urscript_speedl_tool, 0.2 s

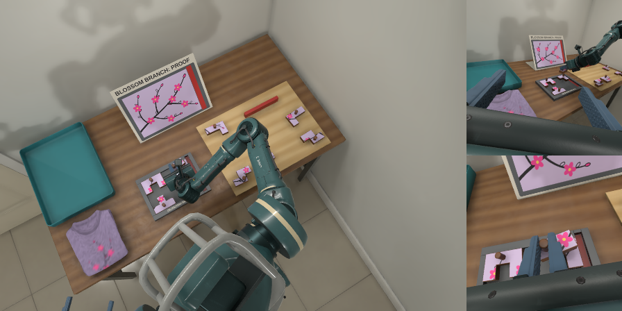R -238 1246 403, -41 62 67, 86 0 51, 12. L -423 1062 -81, 9 8 99, 99 11 -10, 110. Base. Camera 1349, 0 94 34, 100 0 0

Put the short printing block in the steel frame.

speedl(in_tool([-0.033, -0.051, -0.029, -0.49, -0.01, 0.35]), a=5) # right
rq_move(255) # right
speedl(in_tool([0.000, 0.000, 0.000, 0.00, 0.00, 0.00]), a=5) # left
rq_move(0) # left
set_base([0.000, 0.000, 0.00])
